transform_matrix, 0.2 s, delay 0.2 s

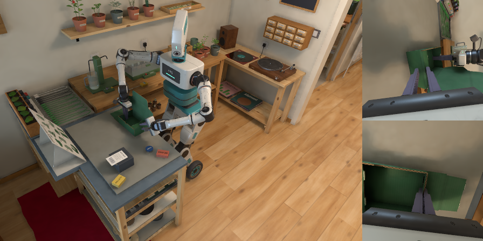R 481 -134 27, 0 0 -100, 3 -100 0, 2. L 476 83 77, 2 -83 -56, 1 -56 83, 25. Base. Camera 1265 1284 1307, -54 -55 -63, -74 67 5
right matrix: 1.000 0.028 0.005 0.481 0.028 -1.000 0.001 -0.134 0.005 -0.001 -1.000 0.027; gripper: 0.002
left matrix: 1.000 0.010 0.023 0.476 0.024 -0.561 -0.827 0.083 0.004 0.828 -0.561 0.077; gripper: 0.025
base: 0.000 0.000 0.000

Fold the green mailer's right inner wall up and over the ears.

right matrix: 1.000 0.027 -0.002 0.484 0.027 -1.000 0.001 -0.135 -0.002 -0.001 -1.000 0.029; gripper: 0.000
left matrix: 1.000 0.015 0.019 0.478 0.024 -0.657 -0.754 0.081 0.001 0.754 -0.657 0.076; gripper: 0.028
